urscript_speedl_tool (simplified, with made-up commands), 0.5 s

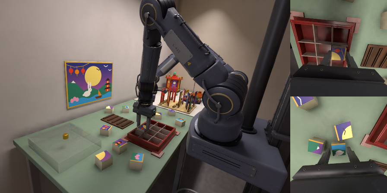R 71 352 924, 0 100 -1, -14 -1 -99, 54. L 23 354 671, 2 100 3, -85 0 52, 45. Base. Camera 404, 3 27 96, 100 -10 0

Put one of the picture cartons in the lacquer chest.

right: speedl(in_tool([0.002, 0.000, 0.015, 0.00, 0.00, 0.00]), a=5)
right: rq_move(137)
left: speedl(in_tool([0.001, -0.001, 0.000, 0.00, 0.00, 0.00]), a=5)
left: rq_move(131)
set_base([0.000, 0.000, 0.000])
